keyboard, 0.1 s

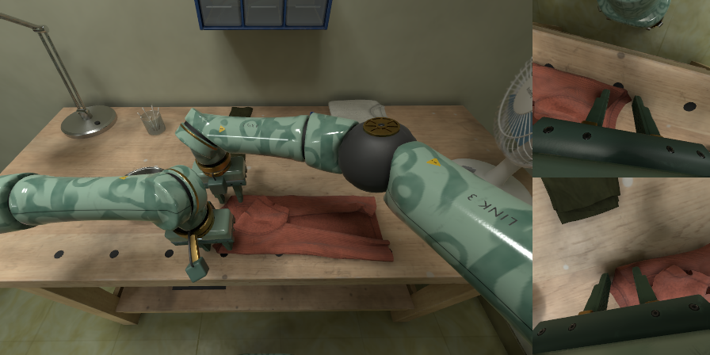R -88 479 336, 13 99 2, 99 -13 0, 37. L -103 474 210, 13 99 10, -99 13 0, 38. Base. Head 0 50. Camera 1379, 0 77 64, 100 0 0

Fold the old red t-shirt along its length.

R> f1 L> f1
